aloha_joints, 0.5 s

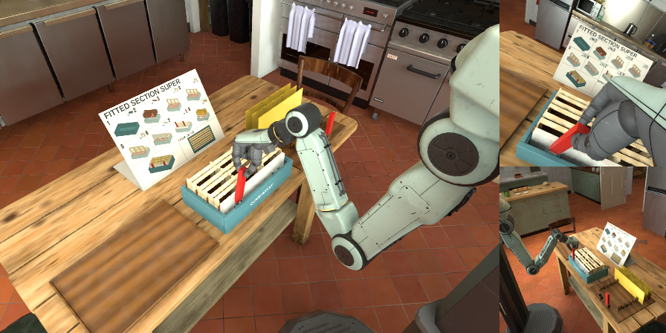R joints -20 7 135 15 -103 4, 476 229 206, -5 20 -98, 89 46 5, 2, tips 20 41 148, 21 71 150, 8 54 76, -13 52 67. Torso joints 617. Base. Camera -170 447 871, 68 -25 -69, -32 -95 2
[-0.342, 0.125, 2.364, 0.257, -1.798, 0.073, 0.02, 0.020, 0.041, 0.148, 0.021, 0.071, 0.150, 0.008, 0.054, 0.076, -0.013, 0.052, 0.067, 0.617, 0.000, 0.000, 0.000]

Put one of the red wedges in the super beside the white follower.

[-0.330, 0.114, 2.352, 0.263, -1.777, 0.060, 0.00, 0.021, 0.050, 0.146, 0.022, 0.064, 0.147, 0.008, 0.054, 0.076, -0.013, 0.051, 0.068, 0.617, 0.000, 0.000, 0.000]
